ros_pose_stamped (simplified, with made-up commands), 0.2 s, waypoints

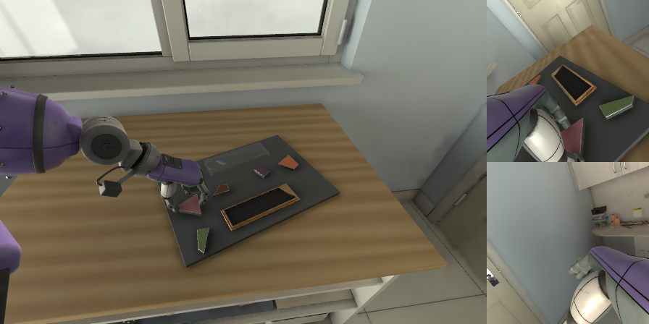R 354 -408 436, 74 -30 -60, -38 -92 0, 96, tips 15 -12 123, 21 106 124, 4 106 125, -13 107 122. L 379 333 33, 2 -1 -100, -80 60 -2, 28, tips 15 -14 125, 15 -71 125, 6 -44 72, -10 -40 64. Base. Head 35 42. Camera 182 48 452, 61 43 -67, 58 -82 0
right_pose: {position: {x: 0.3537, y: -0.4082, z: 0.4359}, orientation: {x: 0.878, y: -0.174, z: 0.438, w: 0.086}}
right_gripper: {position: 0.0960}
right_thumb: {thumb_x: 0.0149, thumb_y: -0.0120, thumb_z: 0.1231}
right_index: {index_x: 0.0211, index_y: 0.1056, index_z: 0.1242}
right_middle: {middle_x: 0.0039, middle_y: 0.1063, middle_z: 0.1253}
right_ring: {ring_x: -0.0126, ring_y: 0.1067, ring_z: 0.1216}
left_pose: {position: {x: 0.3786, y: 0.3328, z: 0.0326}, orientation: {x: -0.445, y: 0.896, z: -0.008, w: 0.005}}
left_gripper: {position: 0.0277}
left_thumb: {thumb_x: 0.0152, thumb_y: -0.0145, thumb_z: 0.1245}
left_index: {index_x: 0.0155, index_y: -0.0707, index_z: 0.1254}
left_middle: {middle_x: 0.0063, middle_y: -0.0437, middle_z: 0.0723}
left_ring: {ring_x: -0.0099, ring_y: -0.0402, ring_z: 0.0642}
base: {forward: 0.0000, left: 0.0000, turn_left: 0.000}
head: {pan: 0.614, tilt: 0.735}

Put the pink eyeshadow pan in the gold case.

right_pose: {position: {x: 0.3535, y: -0.4084, z: 0.4359}, orientation: {x: 0.878, y: -0.174, z: 0.438, w: 0.086}}
left_pose: {position: {x: 0.3902, y: 0.3195, z: 0.0547}, orientation: {x: -0.392, y: 0.918, z: -0.013, w: 0.062}}
left_gripper: {position: 0.0123}
left_thumb: {thumb_x: 0.0153, thumb_y: -0.0214, thumb_z: 0.1239}
left_index: {index_x: 0.0162, index_y: -0.0642, index_z: 0.1249}
left_middle: {middle_x: 0.0063, middle_y: -0.0437, middle_z: 0.0693}
left_ring: {ring_x: -0.0099, ring_y: -0.0402, ring_z: 0.0612}
base: {forward: -0.0001, left: 0.0000, turn_left: 0.000}
